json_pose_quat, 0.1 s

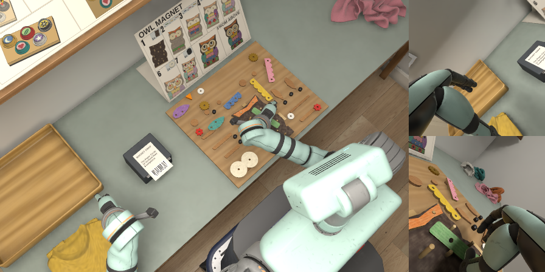R 385 -274 48, 8 -30 -95, 16 -94 31, 18, tips 14 18 91, 14 61 92, 6 37 62. L 401 336 290, 0 0 -100, -100 0 0, 81, tips 13 10 103, 18 -89 104, 3 -90 105. Base. Camera 76 344 1431, 27 -27 -93, -67 -74 2
{"right": {"position": [0.385, -0.274, 0.048], "rotation": [0.155, 0.984, 0.083, 0.027], "gripper": 0.018, "thumb": [0.014, 0.018, 0.091], "index": [0.014, 0.061, 0.092], "middle": [0.006, 0.037, 0.062]}, "left": {"position": [0.401, 0.336, 0.290], "rotation": [0.001, 0.707, -0.707, -0.001], "gripper": 0.081, "thumb": [0.013, 0.010, 0.103], "index": [0.018, -0.089, 0.104], "middle": [0.003, -0.090, 0.105]}, "base": [0.000, 0.000, 0.000]}

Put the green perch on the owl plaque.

{"right": {"position": [0.387, -0.275, 0.043], "rotation": [0.166, 0.983, 0.068, 0.029], "index": [0.013, 0.061, 0.092]}, "left": {"position": [0.401, 0.335, 0.290], "rotation": [0.000, 0.707, -0.707, -0.001]}}
